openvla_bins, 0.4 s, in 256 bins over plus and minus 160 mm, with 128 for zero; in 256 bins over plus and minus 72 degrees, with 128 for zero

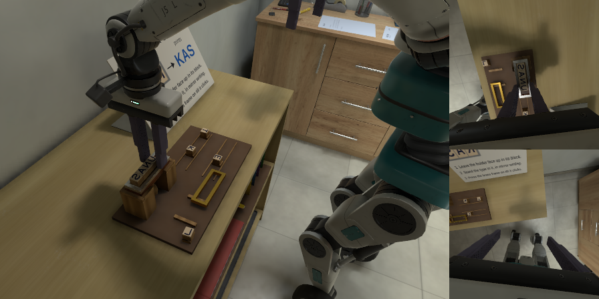R 205 -337 746, -5 73 68, 64 -49 59, 128. L -148 18 611, -5 73 68, -92 -30 26, 30. Base. Camera 545, 5 -73 -68

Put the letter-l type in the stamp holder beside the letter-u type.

128 128 128 128 128 128 255 129 121 119 128 130 130 60 128 128 128
